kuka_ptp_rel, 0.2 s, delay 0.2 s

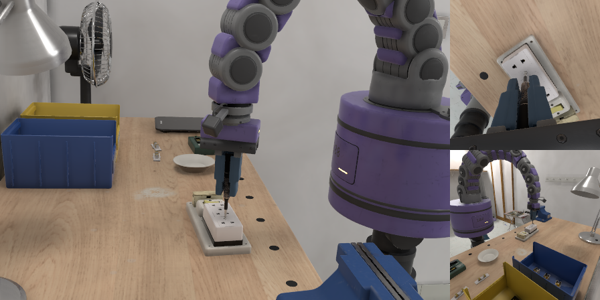R joints -11 14 -23 23 47 16 118, 475 258 115, 0 0 -100, 95 -31 0, 14. Torso joints 200. Base. Camera 617 1091 443, -15 -94 -29, -99 14 6

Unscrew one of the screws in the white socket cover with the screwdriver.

PTP_REL {A1 -1.99, A2 0.11, A3 2.02, A4 0.34, A5 -3.29, A6 -0.50, A7 -23.93}
GRIP(4.2)
